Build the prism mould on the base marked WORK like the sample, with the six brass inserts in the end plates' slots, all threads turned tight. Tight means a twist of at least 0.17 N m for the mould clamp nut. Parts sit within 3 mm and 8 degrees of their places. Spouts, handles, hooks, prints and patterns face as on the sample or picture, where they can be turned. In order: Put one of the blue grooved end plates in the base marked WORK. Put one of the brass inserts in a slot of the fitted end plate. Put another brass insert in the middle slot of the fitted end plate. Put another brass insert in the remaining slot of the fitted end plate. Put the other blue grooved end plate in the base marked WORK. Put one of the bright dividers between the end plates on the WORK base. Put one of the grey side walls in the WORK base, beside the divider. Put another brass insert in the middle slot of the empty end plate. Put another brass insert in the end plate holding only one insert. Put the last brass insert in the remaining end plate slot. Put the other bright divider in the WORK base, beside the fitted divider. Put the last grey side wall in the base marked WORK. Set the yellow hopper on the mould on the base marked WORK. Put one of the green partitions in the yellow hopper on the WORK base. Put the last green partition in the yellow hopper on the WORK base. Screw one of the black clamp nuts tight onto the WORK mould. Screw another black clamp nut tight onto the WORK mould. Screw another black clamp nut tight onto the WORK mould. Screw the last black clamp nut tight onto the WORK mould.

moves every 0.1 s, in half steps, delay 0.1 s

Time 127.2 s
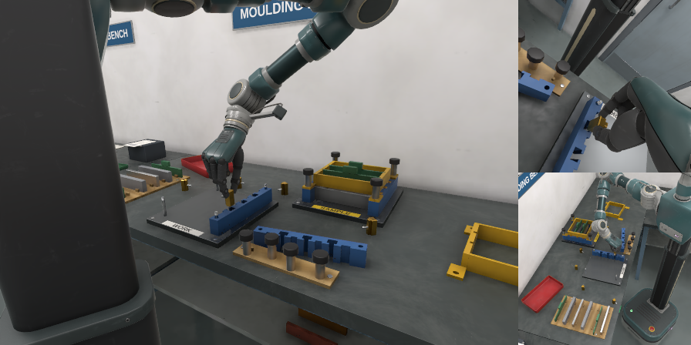C518 R483561414501600499445499416005t515532624i516559626m506545562r490542556l478542550e549464407

hold
R499500498
R501500496
hold
hold
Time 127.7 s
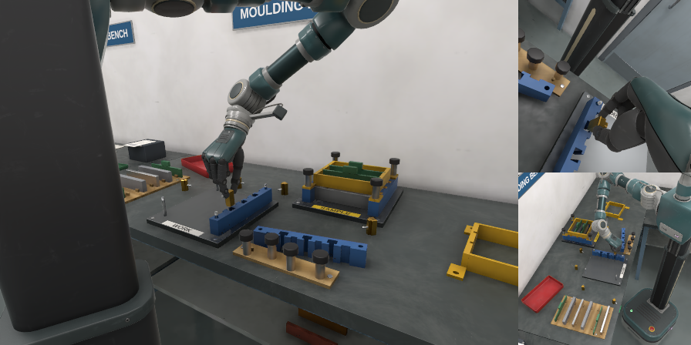C518 R483561414501600499445499416005t515532624i516559626m506545562r490542556l478542550e549463406

hold
R499502498497504503500t502511497r500501500
R502506499495508506500
R502512499497508503500
R499514498
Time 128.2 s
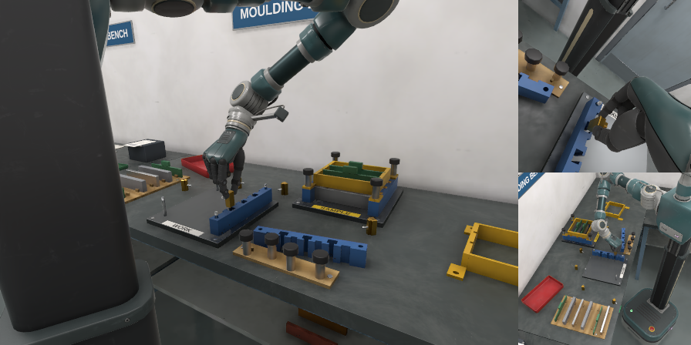C518 R483561414498600497443497418005t516532624i516559626m506545562r490543556l478542550e549463406

R499518496
R499524498
R499528498
R497526499
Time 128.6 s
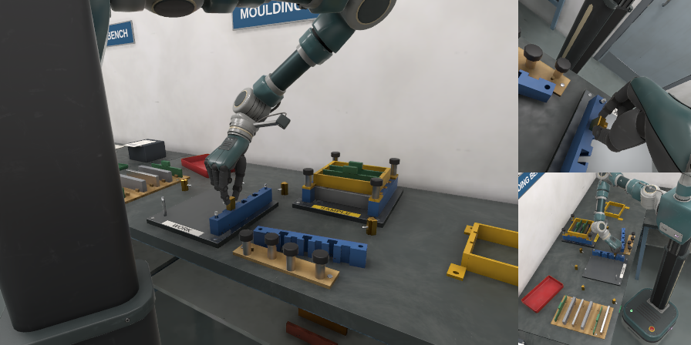C518 R484565413498600497441496419005t516532624i516559626m506545562r490543556l478542550e548464409

R499516498
hold
hold
R499504498t500505499i501494498
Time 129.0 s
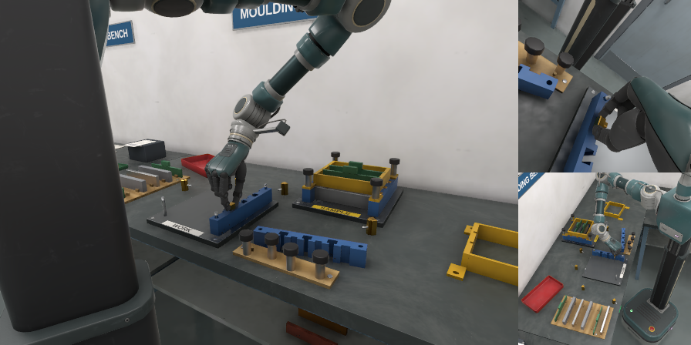C518 R483568414498600497441497419005t516532624i516559626m506545562r490543556l478542550e547465411

R499502498t501500500i500499500
Rt500499500i500501500
Rt501498500i500501500
R497500499t501497500i500502500
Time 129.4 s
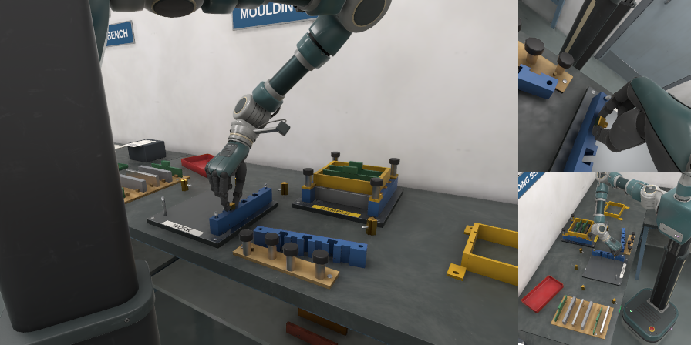C518 R484568414498600497441496419006t516532624i516560626m506545562r490543556l478542550e547465411

R497498499t500496500i499503500
R499486503t500490500i499511499m500499504r500500503l500499503
R497474509t499489500r500499504
R488470535500504500500t499495501i499506500m500499508r500496505l501498506
